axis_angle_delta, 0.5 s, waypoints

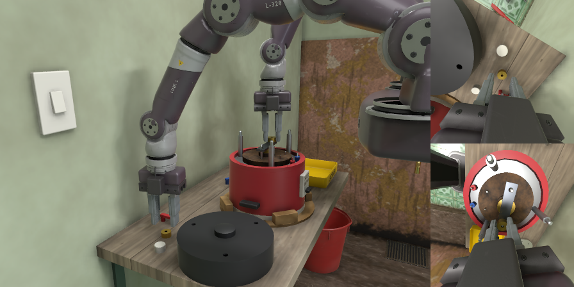R 381 -28 188, -1 0 -100, 92 40 -1, 22. L 522 273 45, 1 0 -100, 96 28 1, 36. Base. Camera 59 804 402, 50 -83 -25, -86 -51 -3

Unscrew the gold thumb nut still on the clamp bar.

right position: 0.0 -0.1 0.0; rotation: 0.01 0.00 1.00 55.0; gripper: 0.0
left position: 0.0 0.0 0.0
base: 0.0 0.0 0.0
